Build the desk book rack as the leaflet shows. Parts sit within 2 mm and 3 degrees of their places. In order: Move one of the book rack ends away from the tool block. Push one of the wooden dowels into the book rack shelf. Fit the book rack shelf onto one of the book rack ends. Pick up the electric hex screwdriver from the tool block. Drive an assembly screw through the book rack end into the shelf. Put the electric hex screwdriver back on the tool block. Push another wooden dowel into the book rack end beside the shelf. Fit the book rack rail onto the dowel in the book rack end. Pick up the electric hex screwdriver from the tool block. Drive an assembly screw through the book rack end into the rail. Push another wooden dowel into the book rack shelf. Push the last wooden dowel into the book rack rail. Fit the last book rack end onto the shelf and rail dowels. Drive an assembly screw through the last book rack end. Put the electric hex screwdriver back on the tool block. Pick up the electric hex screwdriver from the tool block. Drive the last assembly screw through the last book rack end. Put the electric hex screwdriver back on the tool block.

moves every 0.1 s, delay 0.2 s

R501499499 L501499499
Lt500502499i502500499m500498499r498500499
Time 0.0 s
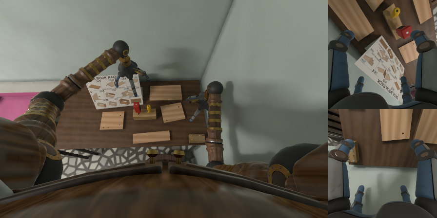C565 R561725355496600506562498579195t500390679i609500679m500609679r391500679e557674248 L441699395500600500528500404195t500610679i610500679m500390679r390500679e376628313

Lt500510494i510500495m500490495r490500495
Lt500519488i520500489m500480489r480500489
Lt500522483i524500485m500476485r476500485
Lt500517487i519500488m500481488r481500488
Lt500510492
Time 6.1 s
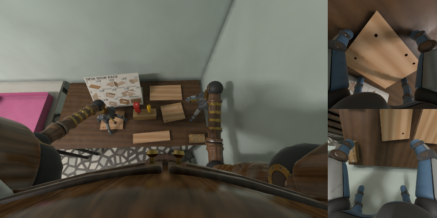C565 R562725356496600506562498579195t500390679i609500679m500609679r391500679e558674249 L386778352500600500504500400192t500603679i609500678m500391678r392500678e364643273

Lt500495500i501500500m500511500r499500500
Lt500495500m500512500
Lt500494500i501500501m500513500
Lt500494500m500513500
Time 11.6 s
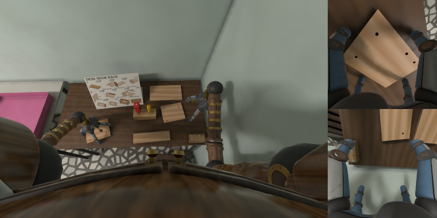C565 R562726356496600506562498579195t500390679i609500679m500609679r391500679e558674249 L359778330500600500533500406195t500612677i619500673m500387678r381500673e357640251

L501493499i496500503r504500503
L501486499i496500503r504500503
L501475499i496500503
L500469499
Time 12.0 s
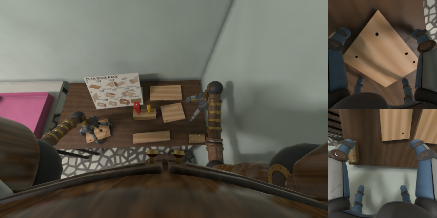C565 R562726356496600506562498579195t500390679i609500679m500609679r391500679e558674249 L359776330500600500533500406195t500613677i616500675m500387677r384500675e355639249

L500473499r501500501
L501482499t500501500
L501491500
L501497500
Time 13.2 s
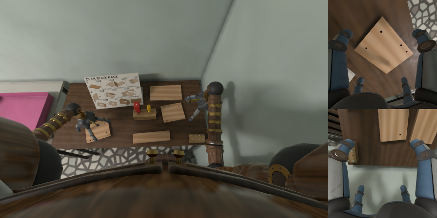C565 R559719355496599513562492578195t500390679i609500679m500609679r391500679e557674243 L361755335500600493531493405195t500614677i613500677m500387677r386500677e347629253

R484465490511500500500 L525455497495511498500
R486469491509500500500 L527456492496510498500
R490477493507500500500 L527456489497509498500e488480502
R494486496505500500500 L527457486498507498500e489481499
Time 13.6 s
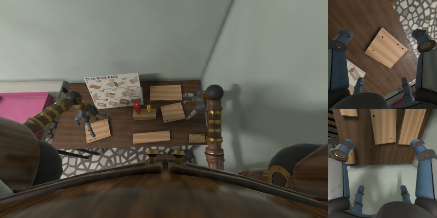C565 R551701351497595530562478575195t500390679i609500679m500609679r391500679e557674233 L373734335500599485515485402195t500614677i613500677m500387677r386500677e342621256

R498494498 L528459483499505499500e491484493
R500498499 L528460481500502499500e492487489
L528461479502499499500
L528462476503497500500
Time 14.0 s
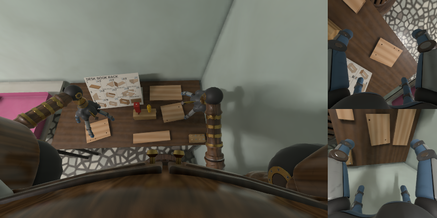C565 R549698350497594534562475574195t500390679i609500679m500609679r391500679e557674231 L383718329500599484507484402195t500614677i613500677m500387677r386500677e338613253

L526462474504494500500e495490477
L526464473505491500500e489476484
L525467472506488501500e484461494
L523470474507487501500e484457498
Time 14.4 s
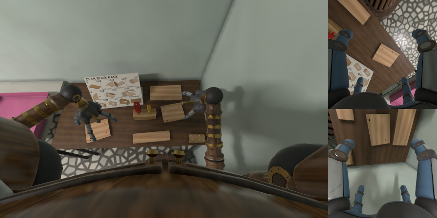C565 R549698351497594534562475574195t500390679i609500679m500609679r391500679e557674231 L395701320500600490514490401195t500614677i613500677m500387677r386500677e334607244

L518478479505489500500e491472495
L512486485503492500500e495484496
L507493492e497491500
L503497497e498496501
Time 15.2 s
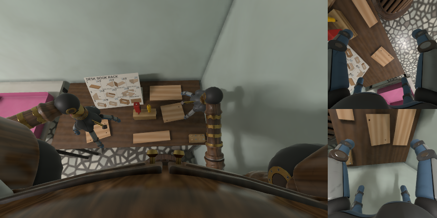C565 R549698351497594534562475574195t500390679i609500679m500609679r391500679e557674231 L404689309499600500533500406195t500614677i613500677m500387677r386500677e329593242

hold
R502499498
R503499498 L502500499
hold
hold
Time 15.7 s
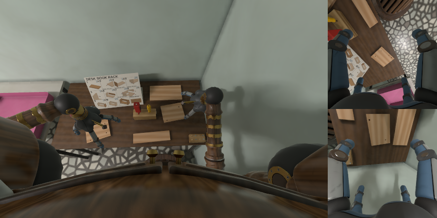C565 R549697350497594534562475574195t500390679i609500679m500609679r391500679e557674231 L404689309500600500533500405195t500614677i613500677m500387677r386500677e329593242

hold
B499502497
B498507490
B496514479
B494522468
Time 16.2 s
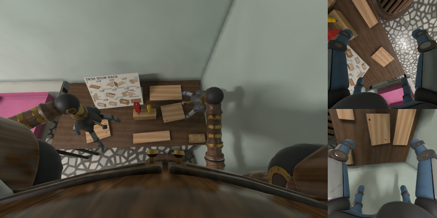C565 R549698350497594534562475574195t500390679i609500679m500609679r391500679e556674230 L404689309500600500533500405195t500614677i613500677m500387677r386500677e328593243

B493529458
B492536450
B490541442
B489545435
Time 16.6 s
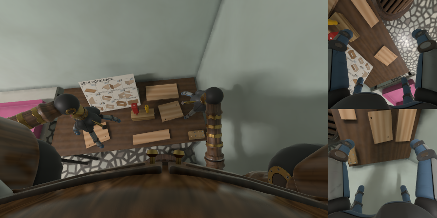C565 R548697350497594534562475574195t500390679i609500679m500609679r391500679e553674229 L403688309500600500533500405195t500614677i613500677m500387677r386500677e326593245

B489549429
B489552426
B489553424
B488553423
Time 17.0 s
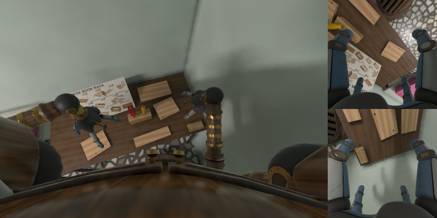C564 R549697351497594534562475574195t500390679i609500679m500609679r391500679e553674229 L404689310500600500533500405195t500614677i613500677m500387677r386500677e326593247

L501499499 B488552424
B489550428
R502500499 B490547432
B490543437
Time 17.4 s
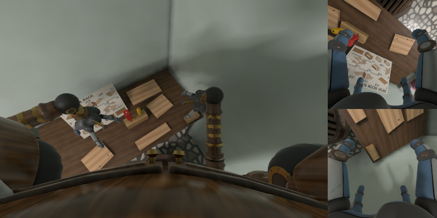C564 R549697351497594534562475574195t500390679i609500679m500609679r391500679e554674229 L404689310500600500533500405195t500614677i613500677m500387677r386500677e327593247

B491538445
B492532454
B493526463
B495519472
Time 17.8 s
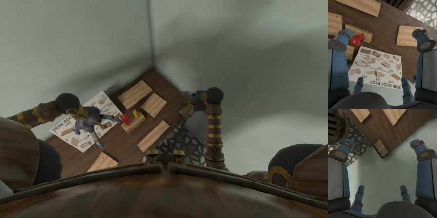C565 R550698351497594534562475574195t500390679i609500679m500609679r391500679e556674230 L405689309500600500533500405195t500614677i613500677m500387677r386500677e329593245

B497511483
hold
hold
hold
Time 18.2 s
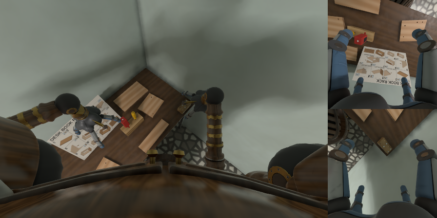C565 R550697351497594534562475574195t500390679i609500679m500609679r391500679e558674231 L405689309500600500533500405195t500614677i613500677m500387677r386500677e331593243

hold
hold
hold
R501501499 L501501499
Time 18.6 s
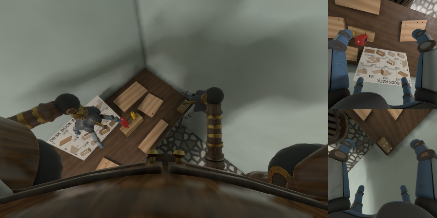C565 R549698350497594534562475574195t500390679i609500679m500609679r391500679e556674231 L404688309500600500533500405195t500614677i613500677m500387677r386500677e329593242

R502506499e500506501 L502505499e500507501
R502512499e500513501 L502511499e500512501
R502517499e500518501 L502516499e500517500
R501521499e500519500 L501520499e500521500
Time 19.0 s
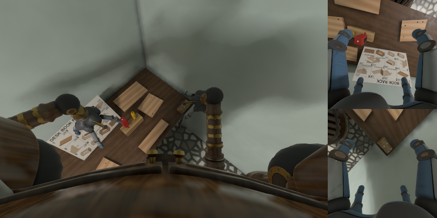C565 R549698351497594534562475574195t500390679i609500679m500609679r391500679e557674231 L404689309500600500533500405195t500614677i613500677m500387677r386500677e329594242

R501524499e500520499 L501524499e501523500
R501523499e500520499 L501523499e501522500
R501521498e500520500 L501520499e500520500
R501520498e500520500 L501519499e500519500
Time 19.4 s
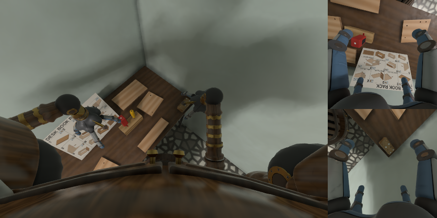C565 R549699351497594534562475574195t500390679i609500679m500609679r391500679e557675230 L404690309500600500533500405195t500614677i613500677m500387677r386500677e330595242

R501518499e500520501 L501518499e500519500
R501518499e500520501 L501518499e500519500
R501519499e500520501 L501519499e500519500
R501519499e500520501 L501518499e500519500
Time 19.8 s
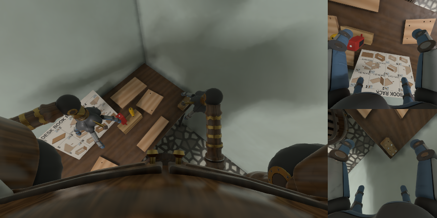C565 R549699351497594534562475574195t500390679i609500679m500609679r391500679e557675230 L404690309500600500533500405195t500614677i613500677m500387677r386500677e330595242

R501519499e500520501 L501518499e500519500
R501519499e500520501 L501518498e500519500
R501518499e500520501 L501518499e500519500
R501518499e500520501 L501519499e500519500
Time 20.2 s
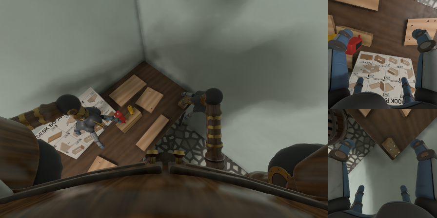C565 R549699351497594534562475574195t500390679i609500679m500609679r391500679e557675230 L404690309500600500533500405195t500614677i613500677m500387677r386500677e329595242

R501520499e500520501 L501520499e500520500
R501519499e500520501 L501518499e500519500
R501518499e500520501 L501517499e500518500
R501515499e500520502 L501515499e499517501
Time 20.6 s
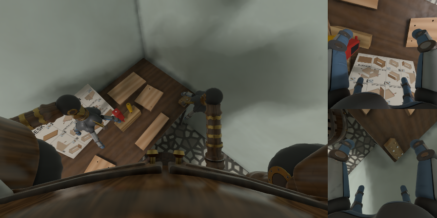C565 R549699351497594534562475574195t500390679i609500679m500609679r391500679e557675230 L404690309500600500533500405195t500614677i613500677m500387677r386500677e329595242

R501510499e500517503 L501510499e499513501
Re500509503
R501500499
hold
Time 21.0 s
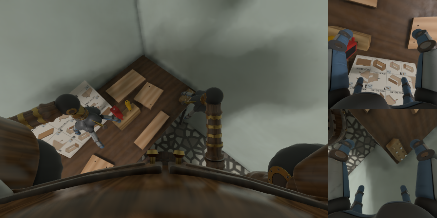C565 R549697350497594534562475574195t500390679i609500679m500609679r391500679e557674231 L404688309500600500533500405195t500614677i613500677m500387677r386500677e329593242

hold
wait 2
Ri505500498r495500498
Ri517500492r483500492
Ri520500490r480500490
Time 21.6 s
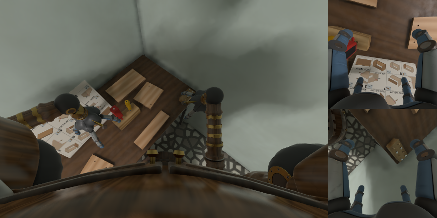C565 R549697350497594534562475574195t500390679i611500679m500609679r390500679e557674231 L404688309500600500533500405195t500614677i613500677m500387677r386500677e329593242

Ri523500487r477500487
Ri518500488r482500488
Ri513500491r487500491
Ri509500493r491500493
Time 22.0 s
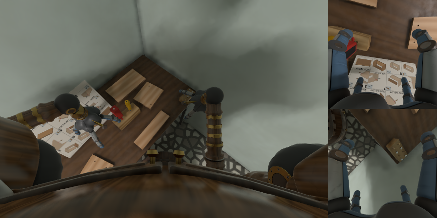C565 R549697350497594534562475574195t500390679i637500665m500609679r363500665e557674231 L404688309500600500533500405195t500614677i613500677m500387677r386500677e329593242

hold
Rt500502500m500498500 Lt500501499i501500499m500499499r499500499
R499503502499497499500t500508500m500492500r499500499 L505498505t500506496i507500496m500493496r494500496
R497506506498493497500t500512500m500488500 L509496513500501501500t500512492i512500491m500488492r488500492
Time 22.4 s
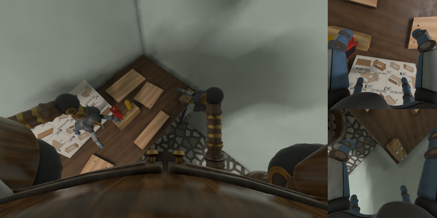C565 R549697350497594534562475574195t500391679i645500658m500609679r355500658e557674231 L404688309500600500533500405195t500614677i613500677m500387677r386500677e329593242

R495512513497488495500t500511500m500489500 L515493524499502503500t500516488i517500488m500484489r484500489
R493520518497484494500t500507500m500489500 L521490534499503503500t500517486i519500488m500481488r481500488
R491526523496480493500t500505500m500489500 L525489540499504503500
R490528525495478493500t500505500m500489500 L526488543498504504500t500505495
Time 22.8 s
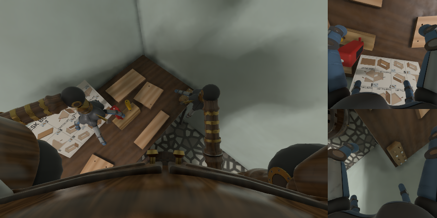C565 R547703356498595530546474585170t500405679i645500658m500594679r354500658e557674239 L410686320497600499530500405195t500632664i631500666m500369666r370500666e331596259

R489523526493478495500t500506500m500489500 L526487544498504504500e519501568
R488517525490479496500t500507500m500489500 L525488544498505503500e521497563
R488508523488482497500t500508500m500489500 L523488545498505503500e523496557
R488501520487485498500t500508500m500489500 L521489545498505502500e526495553
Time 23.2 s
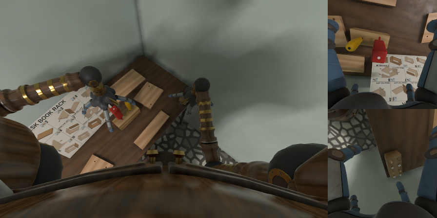C565 R541714367499598518513482598148t500412679i645500658m500580679r354500658e556674255 L421681339492600495523497403195t500637659i637500662m500363662r363500662e339598288

R490497514489489499500t500508500m500489500 L520490546498506502500e527492550
R494497508492493499500t500508500m500488500 L518491547497506502500e529492547
R498497503496497500500t500508500m500488500 L516493548497506502500e530492543
Rt500508500m500488500 L514495548498506501500e530493538
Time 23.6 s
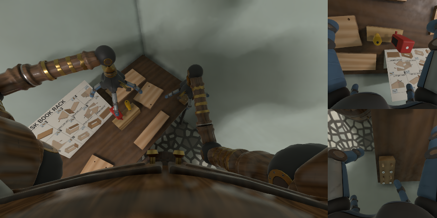C565 R537714373500600501494499600124t500423679i645500658m500566679r354500658e554670272 L429676360488599491515493401195t500637659i638500662m500363662r363500662e351594310

Rt500510500m500487500 L510499549498506501500e529494534
Rt500511500m500487500 L505504550498506500500e529496530
Rt500512500m500487495 L500511549499506499500e526499524
Rt500512500m500487489 L494519546500505499500e523503518
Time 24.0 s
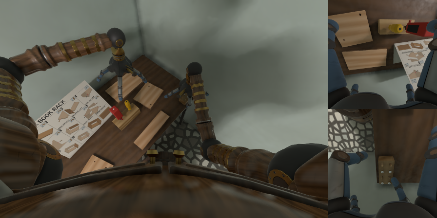C565 R536714373500600500494500600096t500435679i645500658m500551679r354500658e554670273 L433676383486598486506487401195t500637659i638500662m500363662r363500662e364591326

Rt500513499m500489487 L489527540502503498500
Rt500513496m500489489 L486534533503501498500
Rt500513492m500489494 L484540526504500497500
Rt500510491m500489497 L483544521506499496500e507523496
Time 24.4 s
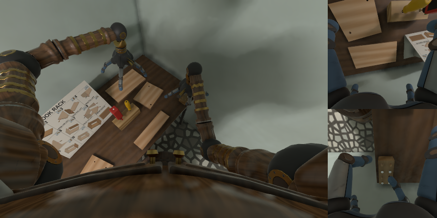C565 R536714373500600500494500600063t500452678i645500658m500535666r354500658e554670273 L429688401488598486501486401195t500637659i638500662m500363662r363500662e373595332

Rt500510489m500489499 L483546516507498496500e504523493
Rt500512492m500495500 L484547512507497496500e504525491
Rm500495500 L486547508507496496500e504527489
Rt500507498 L488544506507496496500e505526489
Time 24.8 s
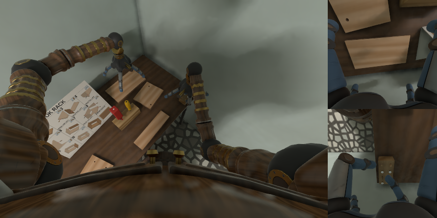C565 R536714373500600500494500600036t500467665i645500658m500523663r354500658e554670273 L423708410495600493503493400195t500637659i638500662m500363662r363500662e376605329

Rt500504499 L491534504505497497500e505520491
Rt500504500 L494523502504498498500e504514495
Rt500505500 L497511500
Rt500501500
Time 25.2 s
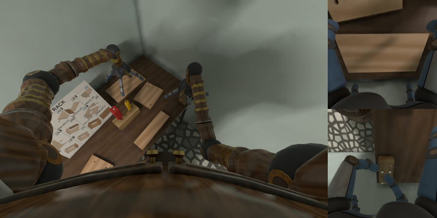C565 R536714373500600500494500600025t500475663i645500658m500520663r354500658e554670273 L419724413500600499507499400195t500637659i638500662m500363662r363500662e377614326

Rt500503498i498500501m500495497r502500502 L501499498
Rt500502500i501500499m500500499r499500500
Rt500503499i501500500m500497498r501500500
Rt500505497i495500505m500494496r504500503
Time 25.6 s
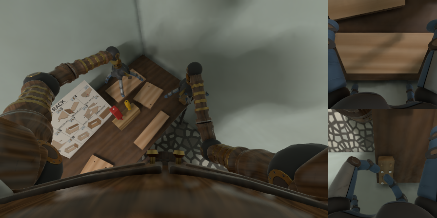C565 R536714373500600500494500600019t500479662i644500659m500517661r354500658e554670273 L419724413500600500507500400195t500637659i638500662m500363662r363500662e377614325

Rt500501500i499500500m500502501r498500498
Ri501500499r497500497
Rt500498502i505500496m500505503r494500494
Rr497500497
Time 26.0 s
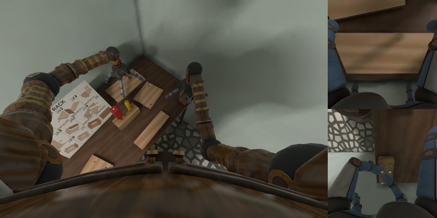C565 R536714373500600500494500600017t500481662i641500662m500518661r359500662e554670273 L419724413500600500507500400195t500637659i638500662m500363662r363500662e377614325

Rr497500497 L501500499
Ri501500499r494500495 L500506499
L500512499
Rr495500496 L501516499
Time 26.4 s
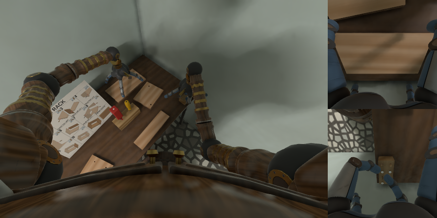C565 R536714373500600500494500600020t500480663i646500657m500519662r360500663e554670273 L418726413500600500507500400195t500637659i638500662m500363662r363500662e378615325

Rr497500497 L501517500
L501515500501500500500
L501513499
L500507498
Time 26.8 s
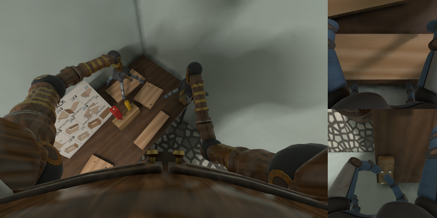C565 R536714373500600500494500600020t500480663i646500657m500519662r355500658e554670273 L419733413500600500507500400195t500637659i638500662m500363662r363500662e382619325

hold
hold
Lt500497502i497500501m500503501r503500501
Lt500492508i491500505m500509505r509500505
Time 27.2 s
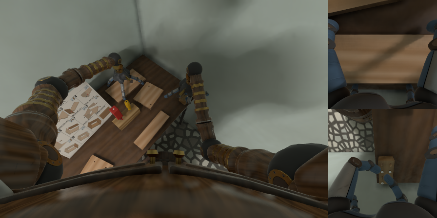C565 R536714373500600500494500600020t500480663i646500657m500519662r354500657e554670273 L418736413500600500507500400195t500637659i638500662m500363662r363500662e382620325

Lt500489510i487500508m500513508r513500508
Lt500490508i488500508m500512508r512500508
Lt500489508i490500507m500510507r510500507
Lt500499500i492500503m500507503r507500503
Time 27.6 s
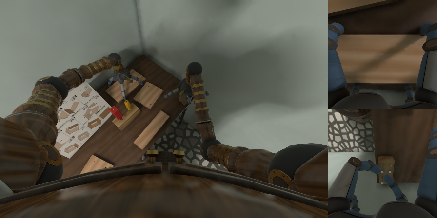C565 R536714373500600500494500600020t500480663i646500657m500519662r354500657e554670273 L418736413500600500507500400195t500626668i627500669m500374669r374500669e382620325

Lt500488504i475499509m501524509r524501509
Lt500476507i458498511m501542511r543502511
Lt500471509i451497512m503548511r549503511
Lt500471509i454493511m507544510r545508510
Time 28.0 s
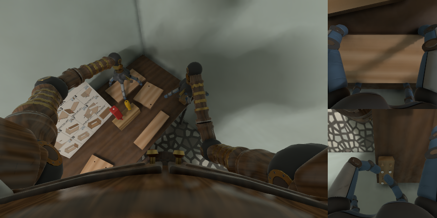C565 R536714373500600500494500600020t500480663i646500657m500519662r354500657e554670273 L418735413500600501507501400195t500623669i620504671m496381672r381496672e382620325

Li457489510m513539509r540514509
Lt500472508i457486509m515538508r539518508
Lt499472508i457485509m516538508r539520508
R500500499 Lt499471508i457484509m517538508r539522508
R500505499500499500500 Lt499471509i457483509m518537508r538523508
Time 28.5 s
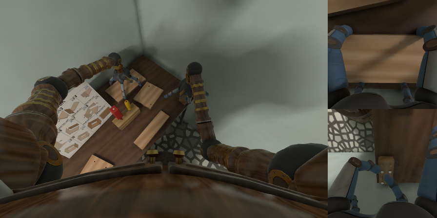C565 R536714373500600500494500600020t500480663i646500657m500519662r354500657e554670274 L418735413500600501508501400195t500621670i616507672m492386674r385491673e382620325

R501511499 Lt499471509i457482509m519537508r538525508
R501515499 Lt499471509i456481509m520537508r538527508
R501517500 Lt498471509i456480509m521536508r538528507
R501516500 Lt498471508i456479508m523536507r538529506
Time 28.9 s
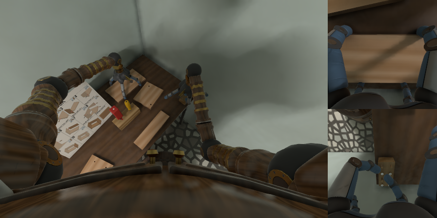C565 R536718373500600500493500600020t500480663i646500657m500519662r354500657e554670273 L418735413500600501507501400195t500622670i616507673m492386674r385493673e382620325

R501514499 Lt498471508i456478508m524535507r537530506
R501510499 Lt498470508i457477508m525535507r537531506
R501508498 Lt498470509i457476508
R501505499 Lt497470509i457475508m527535507
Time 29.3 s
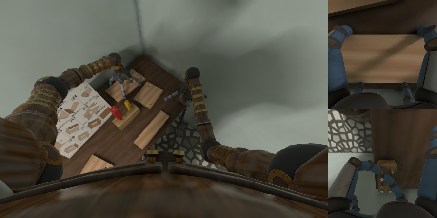C565 R536725373500600500493500600020t500480663i646500657m500519662r354500657e554671272 L418735413500600501507501400195t500622670i616507673m492386674r384493673e382620325

Lt497470509i457474508
Rm500502502 Lt497470509m529535506
Rt500502501m500501503 Lt497470509i457473507
R501502498t500505500m500498502 Lt497469509m530535506
Rt500505500m500498502 Lt497469509i457472507m531535506r536531506
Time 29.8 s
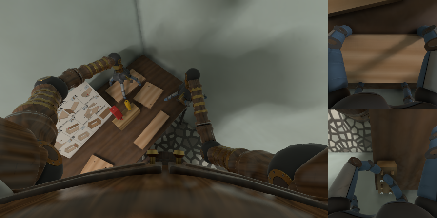C565 R536726374500600501493499600017t500481663i646500657m500517661r354500657e554671271 L418735413500600501507501400195t500622670i616506673m492386673r384493673e382620325

Rt500505500m500497502 Lt496469509i457471507m532536506
Rt500505500m500497502 Lt496469509
Rt500505500m500497502 Lt496469509i457470507
Rt500503498m500497498r501500501 Lt496469509r537531506
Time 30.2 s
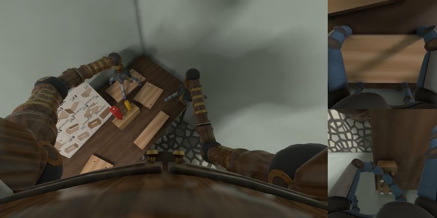C565 R536726374500600501493499600005t500487663i646500657m500512662r354500657e554671271 L418735413500600501507501400195t500622670i616506673m492385673r384493673e382620325

Rt500510491i496500504m500485487r506500505 Lt496469509m532537506
Rt500518483i493500506m499474475r507500506 Lt496469509
Rt500520481i492500506m499471471r508500506 Lt496469509i458470507
Rt500521481i492500506r508500506 Lt496468509
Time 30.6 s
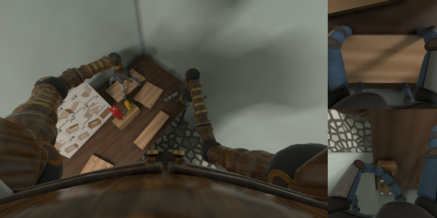C565 R536726374500600501493499600002t500489662i643500661m500510661r358500661e554671271 L418735413500600501507501400195t500622670i616505673m492385673r384493673e382620325

Ri492500506r508500506 Lt496468509
Ri492500505r508500505 Lt496468509
Ri492500505r508500505 Lt495468509r538531506
Ri492500505r508500505 Lt495468509
